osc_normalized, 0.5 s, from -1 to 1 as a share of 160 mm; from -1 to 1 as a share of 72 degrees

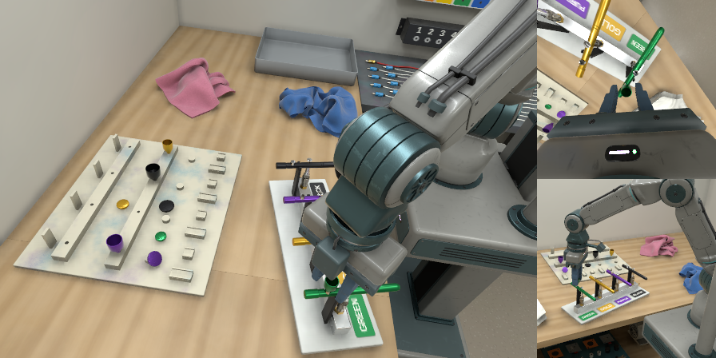R 349 408 931, -1 -2 -100, -77 63 0, 31. Base. Camera 441 654 1341, 3 -72 -70, -99 -13 9

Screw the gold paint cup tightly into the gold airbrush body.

[0.097, -0.093, 0.137, 0.000, 0.000, 0.083, 0.43, 0.000, 0.000, 0.000]
